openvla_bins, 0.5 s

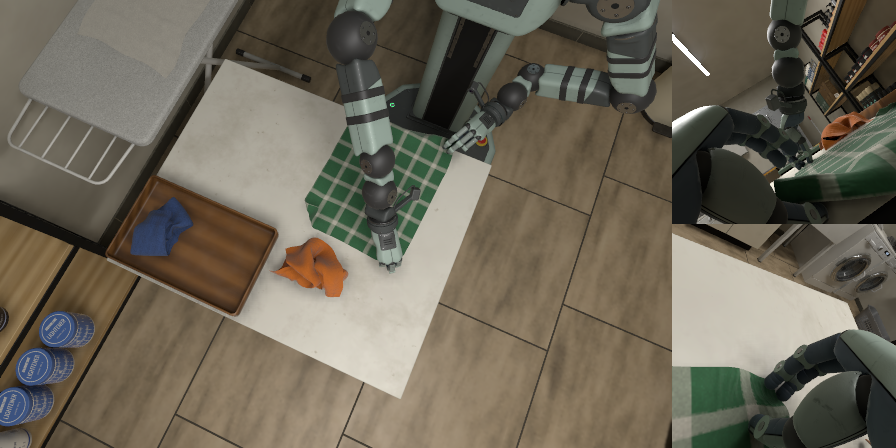R 124 74 1070, 1 29 96, 23 93 -28, 21, tips 12 22 104, 20 55 106, 5 56 105, -8 34 56. L 280 -192 1134, -69 59 43, 30 -31 90, 41, tips 13 -12 105, 20 -65 105, 5 -66 105, -8 -34 56. Base. Camera 1065, -1 -27 -96

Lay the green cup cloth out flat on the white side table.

126 123 129 128 128 128 12 129 132 128 128 121 128 128 122 128 128 128 128 130 127 131 128 128 128 80 128 122 128 128 134 128 128 132 128 128 128 128 128 128 128
